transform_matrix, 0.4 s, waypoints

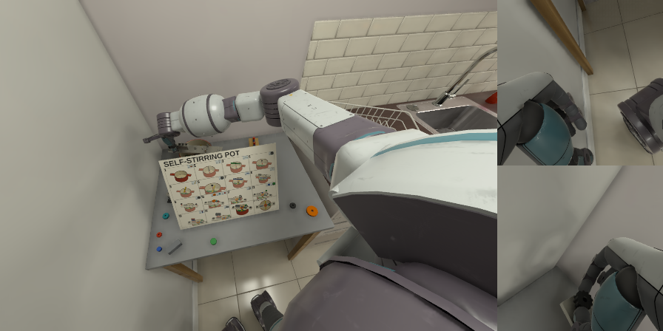R 860 -100 888, 4 1 -100, 100 -8 4, 9, tips 22 37 134, 28 76 136, 9 55 88. L 79 221 561, -45 -1 -89, -89 0 45, 30, tips 21 -33 153, 30 -83 154, 6 -83 155. Base. Head -36 51. Camera 104 -45 1532, 51 -37 -78, -59 -81 0
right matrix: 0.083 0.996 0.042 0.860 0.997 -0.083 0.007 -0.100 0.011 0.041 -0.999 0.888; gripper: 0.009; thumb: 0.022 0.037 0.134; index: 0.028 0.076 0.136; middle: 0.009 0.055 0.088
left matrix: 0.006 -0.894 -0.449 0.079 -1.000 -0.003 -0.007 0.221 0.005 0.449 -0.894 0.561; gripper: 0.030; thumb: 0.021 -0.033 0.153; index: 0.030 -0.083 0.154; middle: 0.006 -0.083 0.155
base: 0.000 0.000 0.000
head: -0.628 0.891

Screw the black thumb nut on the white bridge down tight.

right matrix: 0.083 0.996 0.041 0.860 0.997 -0.083 0.008 -0.100 0.011 0.041 -0.999 0.888; gripper: 0.014; thumb: 0.024 0.033 0.133; index: 0.026 0.082 0.135; middle: 0.009 0.055 0.087
left index: 0.030 -0.084 0.155
